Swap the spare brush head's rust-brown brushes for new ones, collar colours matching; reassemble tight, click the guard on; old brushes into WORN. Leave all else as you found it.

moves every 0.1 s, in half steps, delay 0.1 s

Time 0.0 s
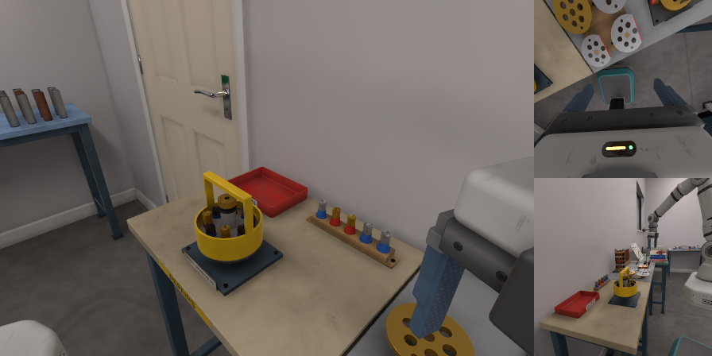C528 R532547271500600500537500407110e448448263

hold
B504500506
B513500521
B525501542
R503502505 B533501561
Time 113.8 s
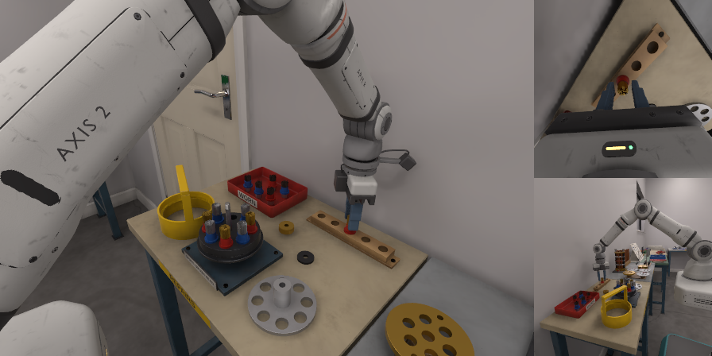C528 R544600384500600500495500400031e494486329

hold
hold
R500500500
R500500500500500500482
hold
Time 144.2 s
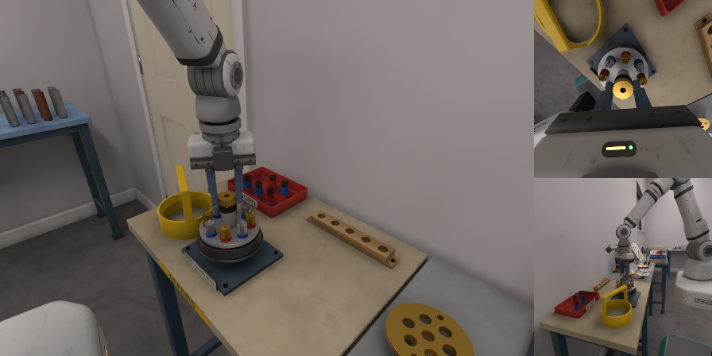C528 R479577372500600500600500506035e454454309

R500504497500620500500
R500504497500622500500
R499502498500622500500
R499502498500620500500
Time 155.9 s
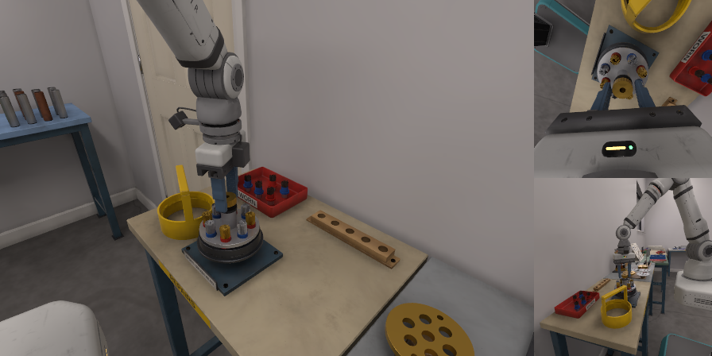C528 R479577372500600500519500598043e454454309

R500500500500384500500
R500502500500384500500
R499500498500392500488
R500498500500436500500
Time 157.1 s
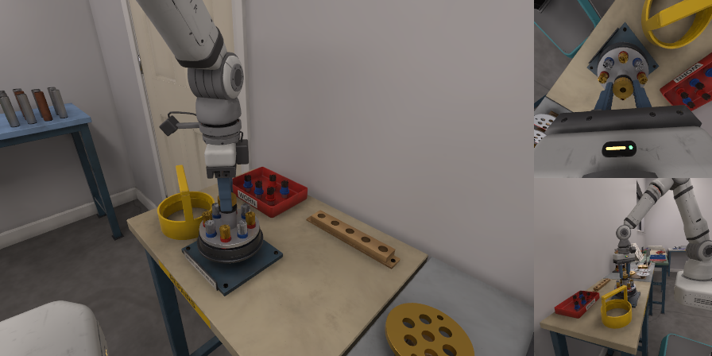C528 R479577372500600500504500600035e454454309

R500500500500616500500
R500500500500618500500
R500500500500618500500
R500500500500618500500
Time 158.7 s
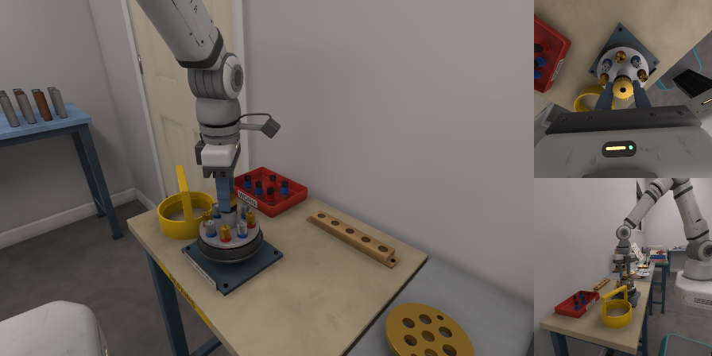C528 R479578372500600500484500401035e454454309

R500500500500618500500
R500500500500618500500
R500500500500616500500
R500500500500616500500
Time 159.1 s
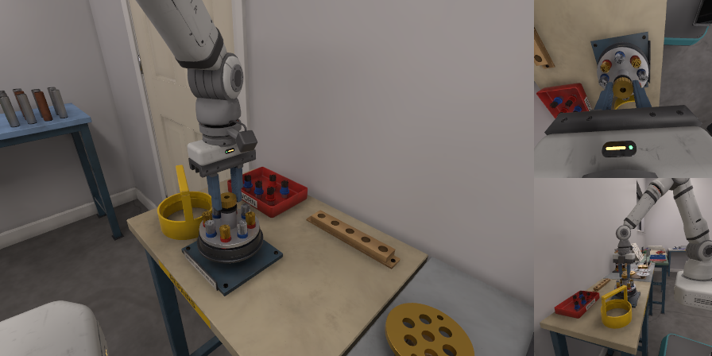C528 R479578372500600500417500445035e454454309

R500500500500610500500
R500500500500572500500
R500500500502530499500
hold
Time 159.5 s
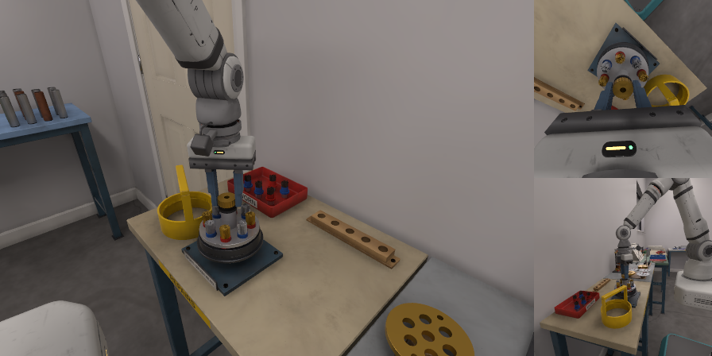C528 R479578372500600499401500511035e454454309

hold
R500500500500492500510
R500500500500476500509
R500500500500440500500
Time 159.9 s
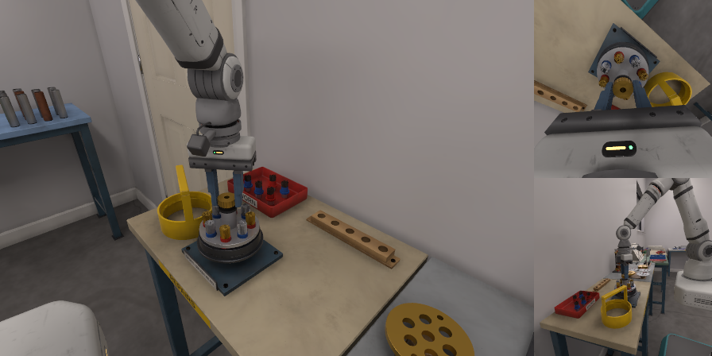C528 R479578372500600500401500512035e454454309

R500500500500406500500
R500500500500388500500
R500500500500384500500
R500500500500384500500
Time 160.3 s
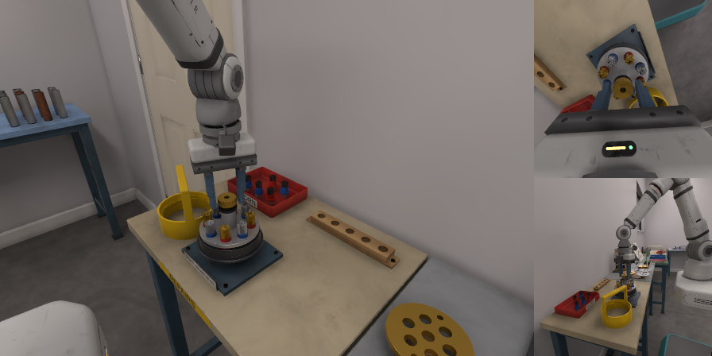C528 R479578372500600500409500458044e454454309

R500498500500382500500
R500498500500382500500
R500500500500382500500
R500500500500384500500
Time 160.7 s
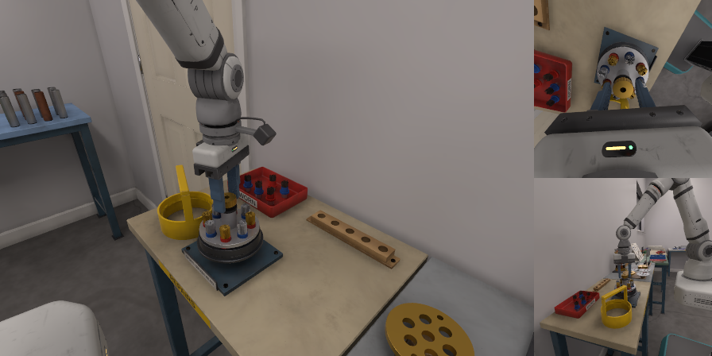C528 R479578372500600500469500405044e454454309

R500500500500384500500
R500498500500382500500
R500500500502382499500
R500500500502384499500
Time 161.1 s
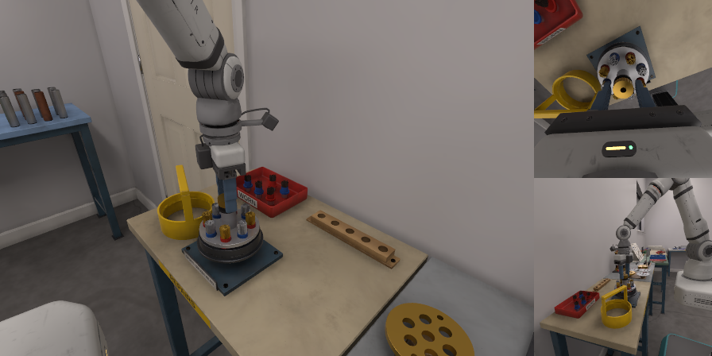C528 R479578372500600500548500412044e454454309

R500500497499384498500
R500500500499382498500
R500500500500382500500
R500500500500382500500
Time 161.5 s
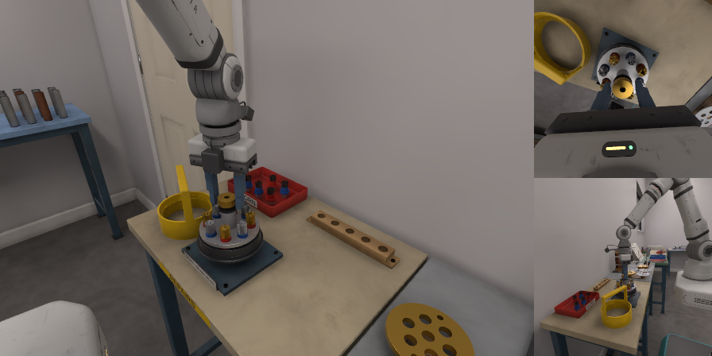C528 R479578372500600500597500475044e454454309

R500498500500384500500
R500500500500384500500
R500500500500384500500
R500500500499382498500
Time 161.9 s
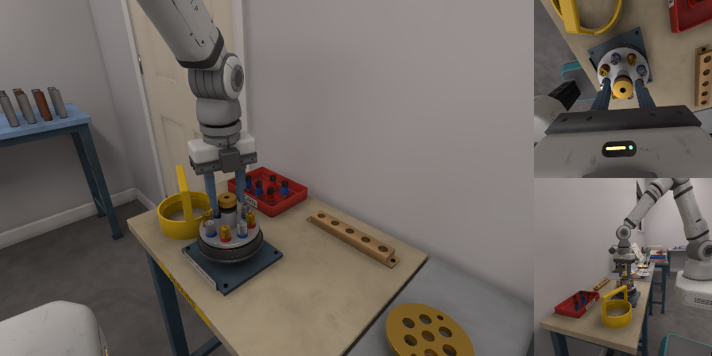C528 R479578372500600500585500553044e455454309

R500498500500382497500
R500500500500382500500
R499500498500384500500
R500500500500384500500
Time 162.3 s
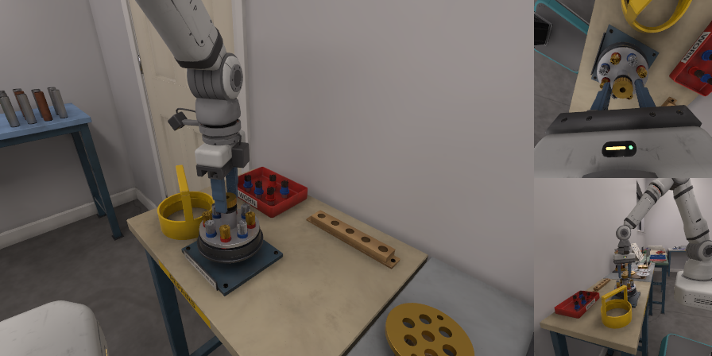C528 R479578372500600500519500598044e454454309

R500500500500382500500
R500498500500382500500
R500500500500392500487
R500500500500438500500
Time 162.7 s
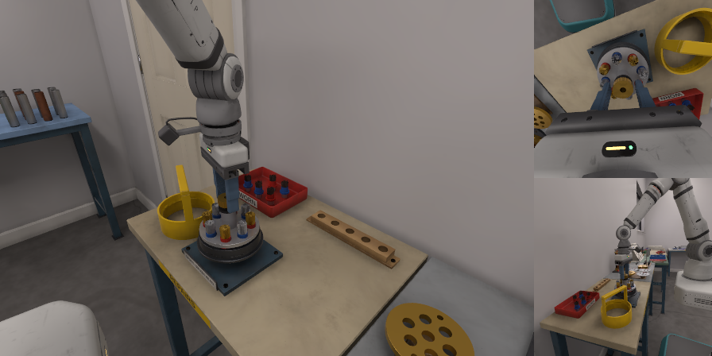C528 R479578372500600500441500581044e454454309

R500500500500494500500
R500500500500552500500
R500500500500592500500
R500500500500614500500
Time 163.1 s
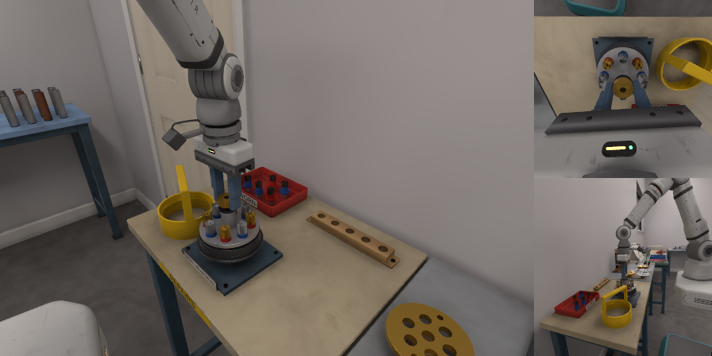C528 R479578372500600500431500572035e454454309

R500500500500618500495
R500500500500618500500
R500500500500616500500
R500500500500616500500
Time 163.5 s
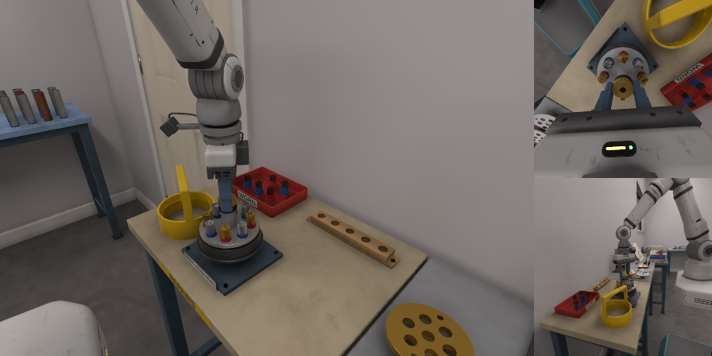C528 R479578372500600500504500600035e455455309

R500500500500618500500
R500500500500618500500
R500500500500618500500
R500500500500618500500
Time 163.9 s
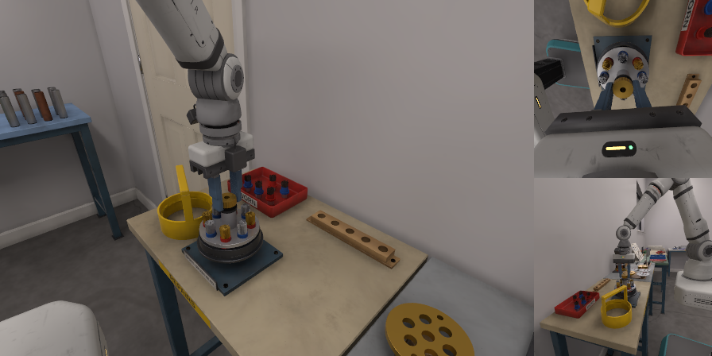C528 R479578372500600500575500566035e455455309

R500500500500618500500
R500500500502616499500
R501500502502616499500
R501500502500618500500
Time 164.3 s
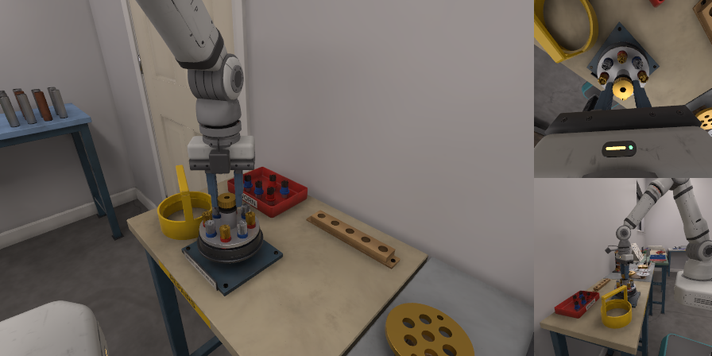C528 R479578372500600500599500490035e454454309

R501500502500618500500
R501500502500618500500
R501500502500616500500
R501500502500616500500
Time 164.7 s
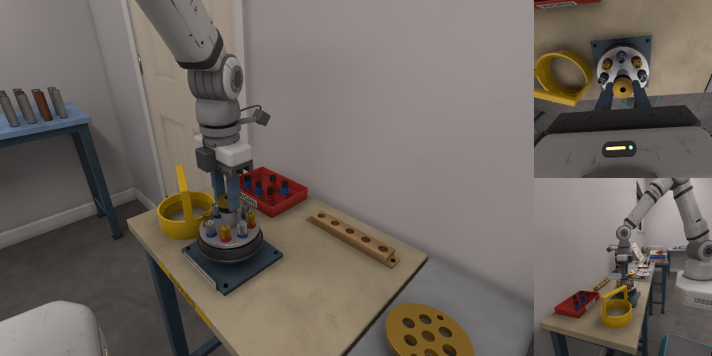C528 R479578372500600500561500421035e454455310

R501500502500618500500
R503500500500618500500
R503500500500618500500
R502500499500618500500
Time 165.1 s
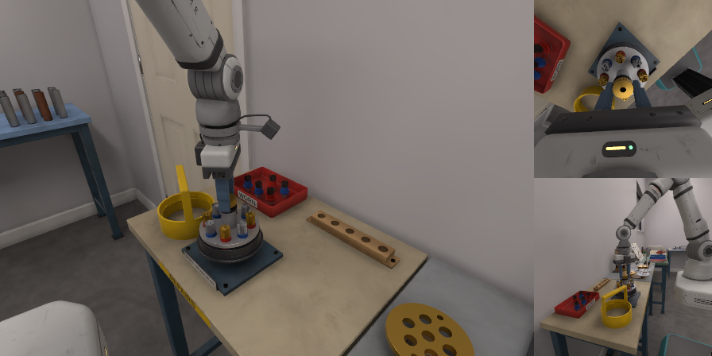C528 R479578372500600500494500400035e455455310

R502500499500618500500
R502500499500616500500
R502500499500616500500
R502500499500618500500
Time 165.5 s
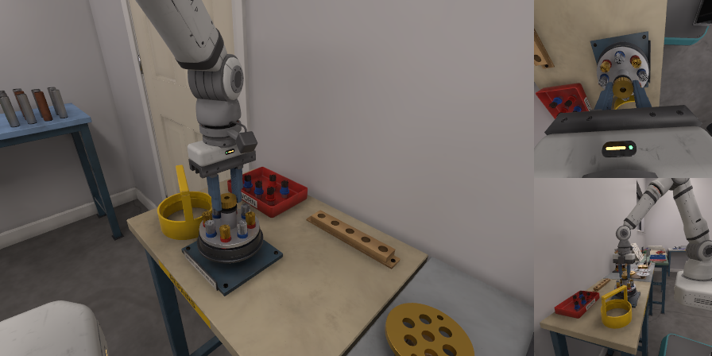C528 R479578372500600500417500444035e455455310

R502500499500610500500
R502500499500572500500
R502500499500530500500
hold
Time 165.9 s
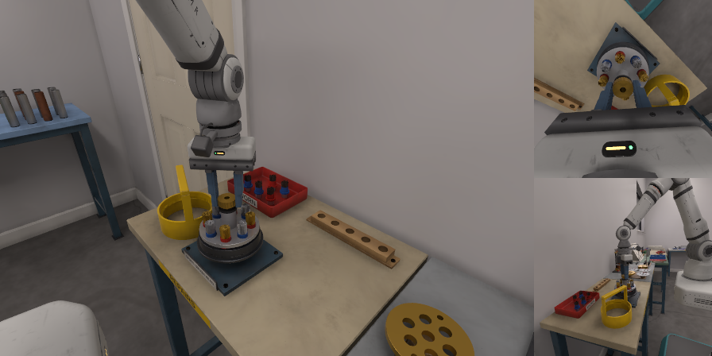C528 R479578372500600500401500511035e455455310

hold
R500500500500490500510
R500500500500476500508
R500500500500440500500
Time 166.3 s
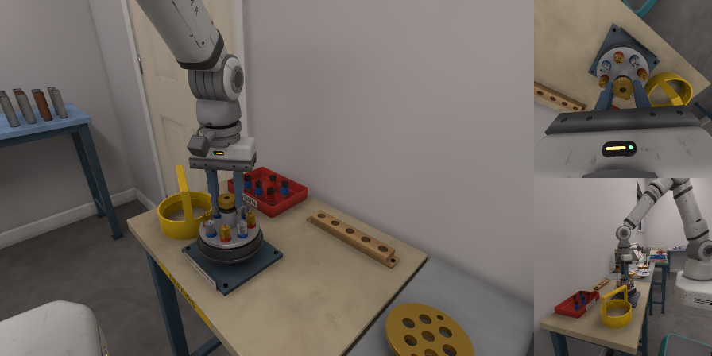C528 R479578372500600500401500513036e455455310

R500498500500406500500
R499498498500386500500
R500500500500384500500
R500500500500384500500
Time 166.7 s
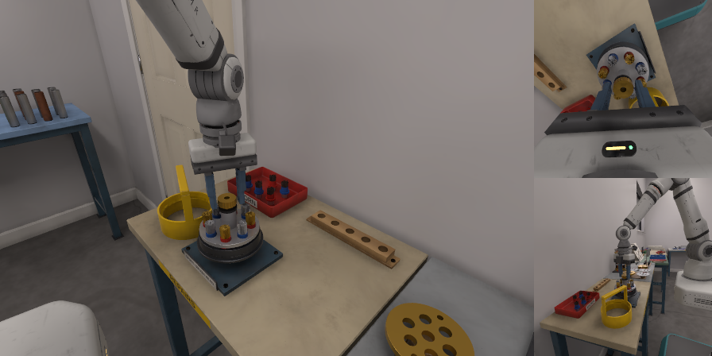C528 R479578372500600500409500458043e454455310

R500500500500382500500
R499500498500382500500
R500500500500382500500
R500500500500384500500
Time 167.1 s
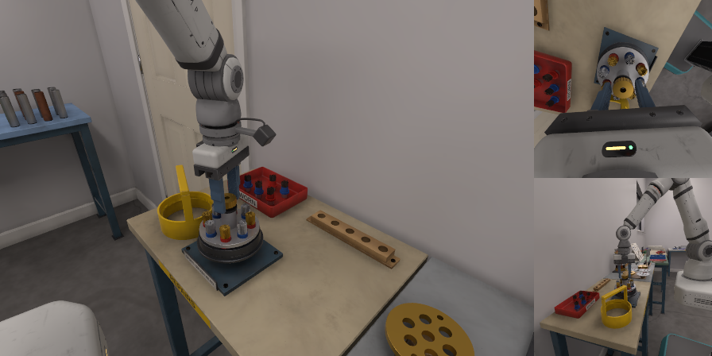C528 R479578372500600500469500405043e454455310

R500500500500384500500
R500498500500384500500
R500498500500382500500
R500500500500382500500
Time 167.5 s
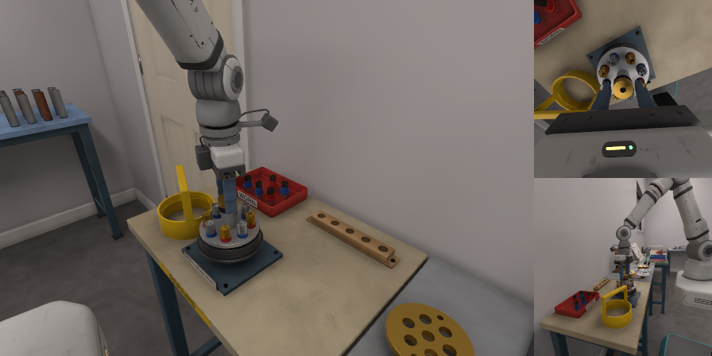C528 R479578372500600500548500412043e454455310

R502500499500382500500
R500500500500384500500
R500500500500384500500
R500500500502382499500
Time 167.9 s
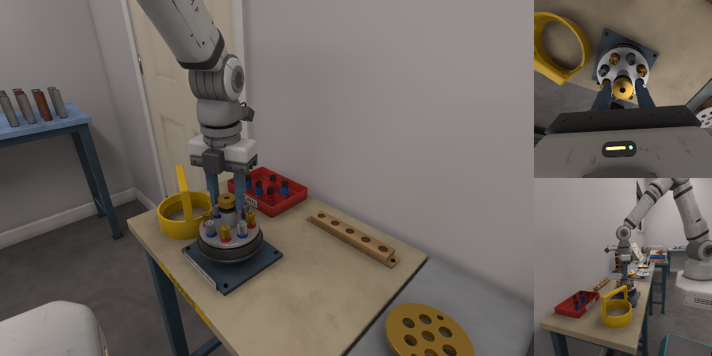C528 R479578372500600500597500475043e455455310

R500500500502382499500
R500498500499384498500
R500498500499390498500
R500500500500428500500
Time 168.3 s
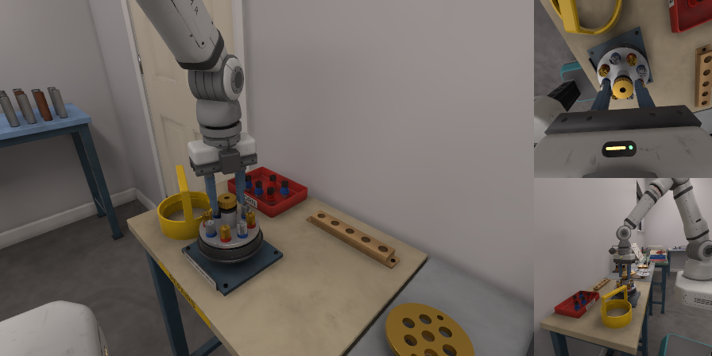C528 R479578372500600500585500553043e455455310

R499500498500470500500
hold
R500500500500500500460
R500500500500502500460
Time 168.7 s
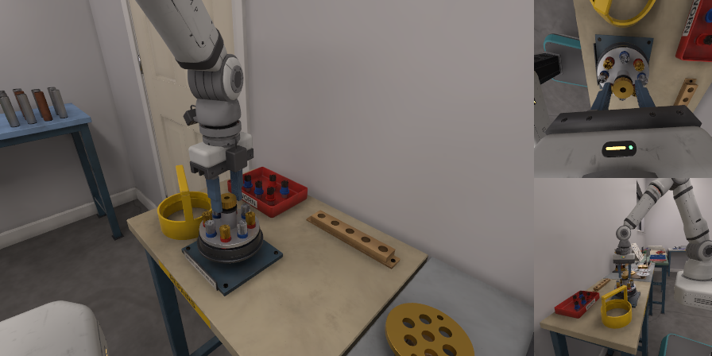C528 R479578372500600500563500577043e454455310

R500500500500500500461
R500500500
R500500500500508500500
R500500500500542500500
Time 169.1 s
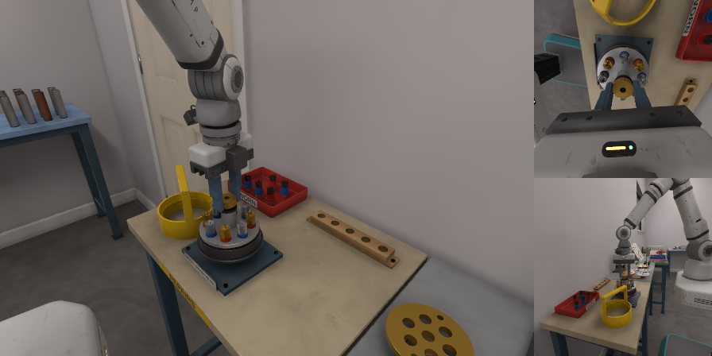C528 R479578372500600500563500578035e454455310

R500500500500580500500
R500500500500602500500
R500500500500606500500
R500500500500608500500
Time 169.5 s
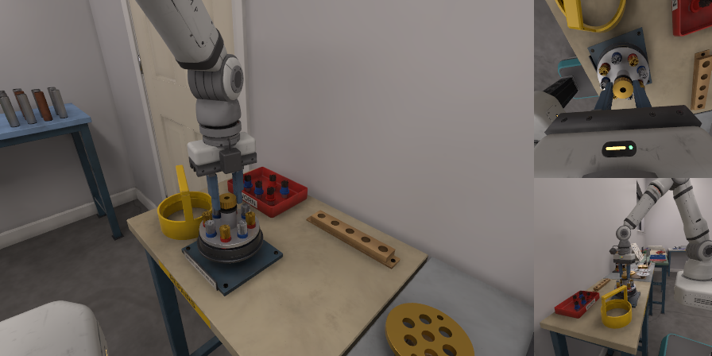C528 R479578372500600500591500541035e454455310

R500500500500608500500
R500500500500608500500
R500500500500606500500
R500500500500606500500
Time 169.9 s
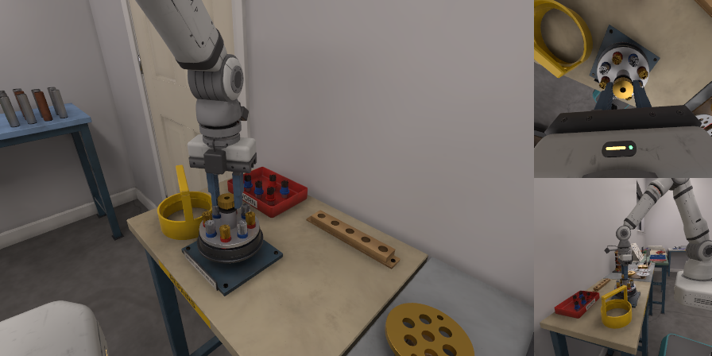C528 R479578372500600500595500468035e455455310

R500500500500608500500
R500500500500608500500
R500500500500606500500
R500500500500596500500
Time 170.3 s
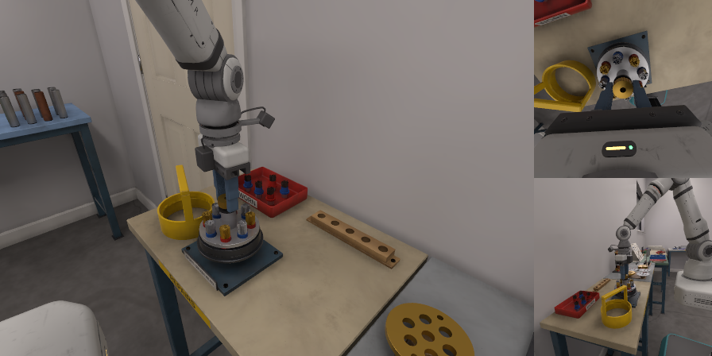C528 R479578372500600500548500412035e455455310

R500500500500582500500
R500500500502566499500
R500500500502554499500
R500500500500534500500
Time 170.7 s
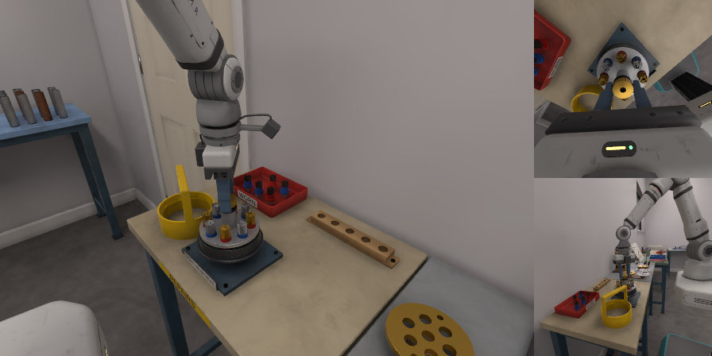C528 R479578372500600500494500400036e454455310

hold
hold
R500500500500530500500
R500500500500554500500
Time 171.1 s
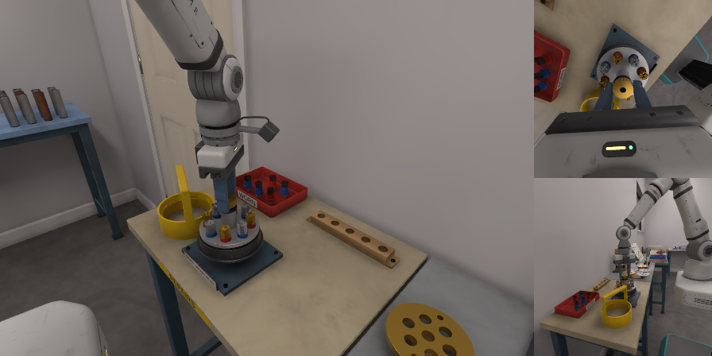C528 R479578372500600500480500402035e454455310

R500500500500546500500
hold
hold
hold
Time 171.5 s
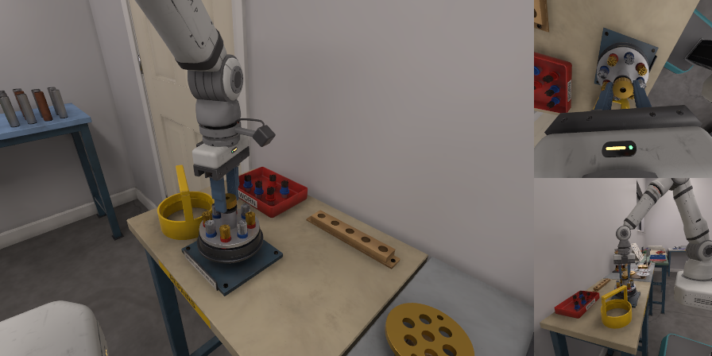C528 R479578372500600500458500409034e454455310

R500500500500506500510
hold
hold
hold
R500488500
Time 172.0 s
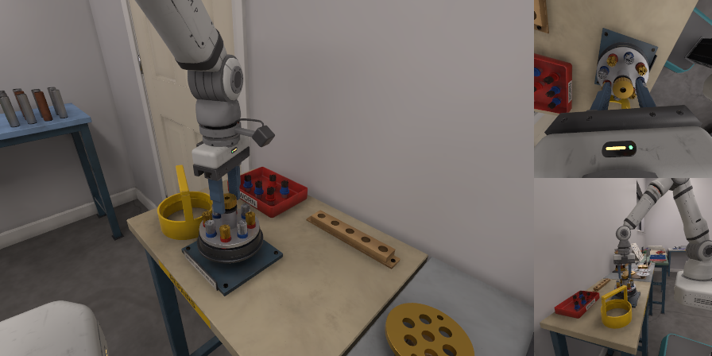C528 R479578372500600499456500410044e455455310

R498470501
R491454508501504502500
R477446519500512500500
R459452539500526500500
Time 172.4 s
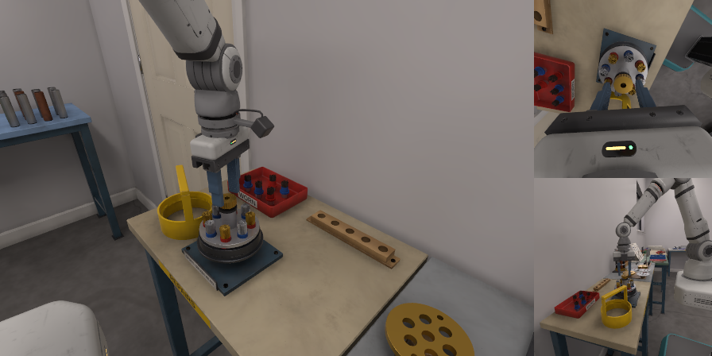C528 R479573372500600500455500411044e453453307

R439468558500542500500
R427488571500556500500
R422504575500566500500
R424516574501568502500
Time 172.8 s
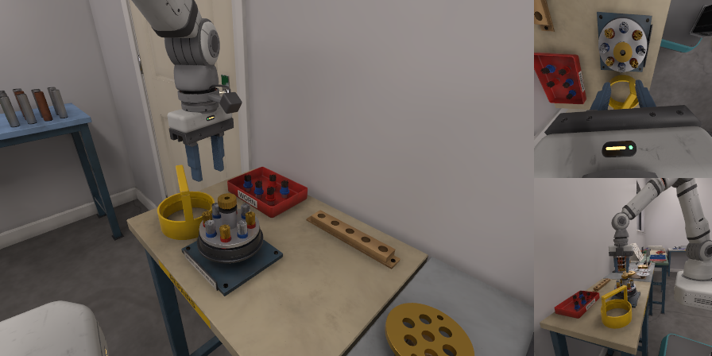C528 R470566381500600500437500422044e449454309

R428522570501562502500
R438524560501548502500
R452520545500530500500
R472512526500516500500
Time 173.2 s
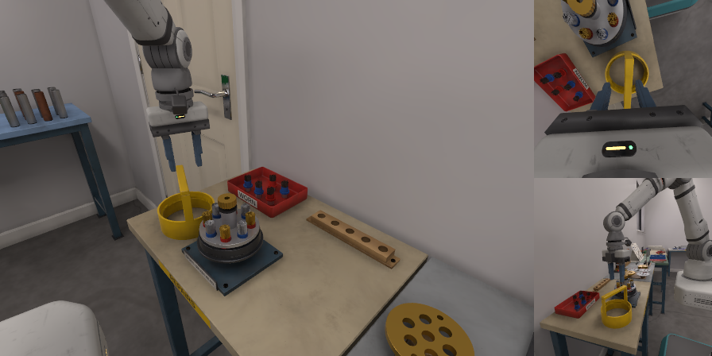C528 R453570397500600500408500460044e445459320

R489504512
hold
hold
hold
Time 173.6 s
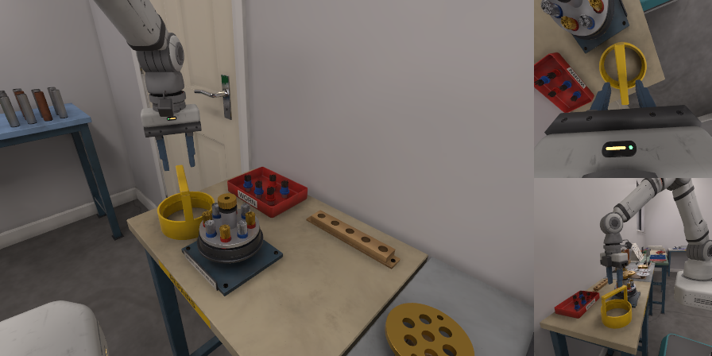C528 R450572400500600499406500466044e443461324

R500514500
R500528500
R502542499
R502544499
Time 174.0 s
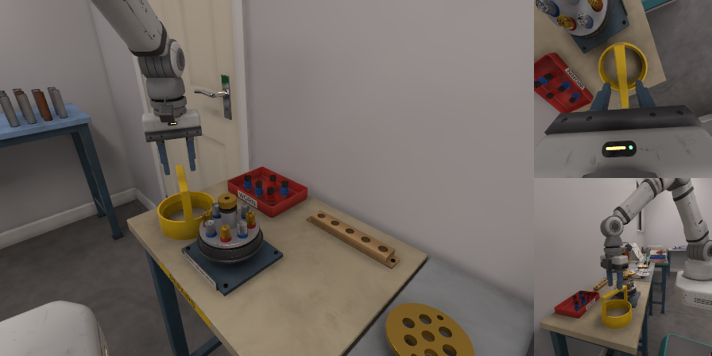C528 R450575400500600500406500466044e443462325

R502538499
R500528500
R498514501
R500504500
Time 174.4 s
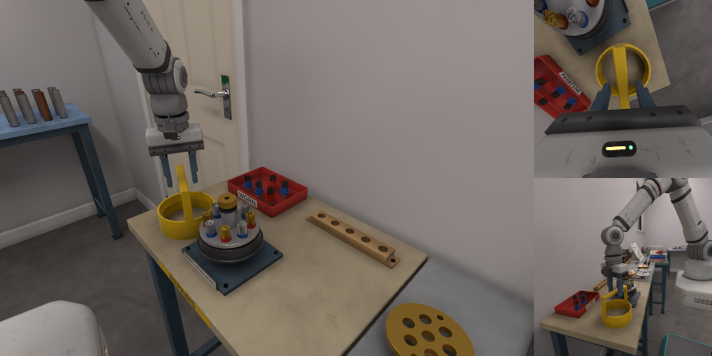C528 R450582400500600499406500466044e444464329

R500500500
hold
hold
R500500500500500500466
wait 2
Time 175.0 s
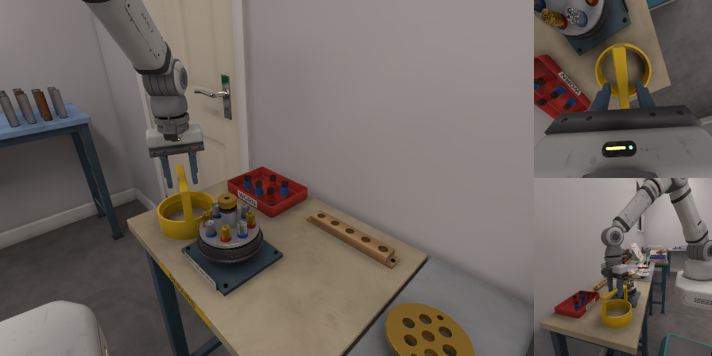C528 R450583400500600500406500466042e444465329

hold
hold
hold
hold
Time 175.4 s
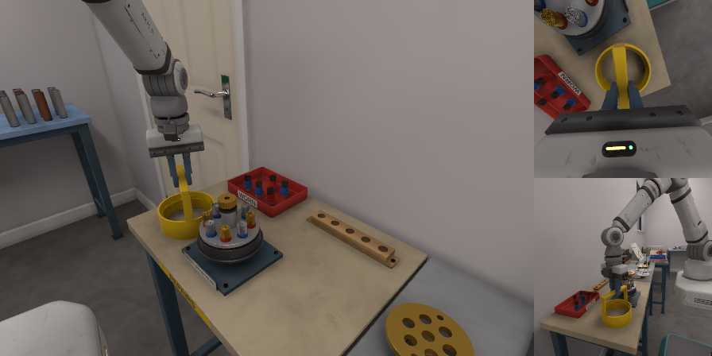C528 R450583400500600500406500466017e444465329

hold
R500488500
R500468500
R500438500
R499410498
R503396495
